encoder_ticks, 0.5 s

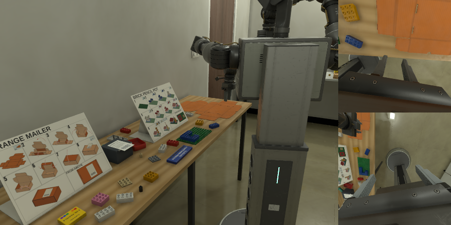R joints 143 3 -90 115 -65 48 -148, 318 6 485, 0 0 -100, 0 -100 0, 110. L joints 97 23 -114 98 -70 1 44, 532 197 151, 3 4 -100, 86 -51 0, 40. Torso joints 764. Base. Camera -1196 281 633, 93 18 -32, 18 -98 -3
3669,2087,1020,3352,1313,2590,369,110,3152,2311,752,3164,1250,2062,2547,40,764,0,0,2048

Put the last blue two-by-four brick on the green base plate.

3670,2087,1022,3353,1314,2590,372,110,3153,2313,753,3168,1250,2060,2548,40,764,15,2,2245
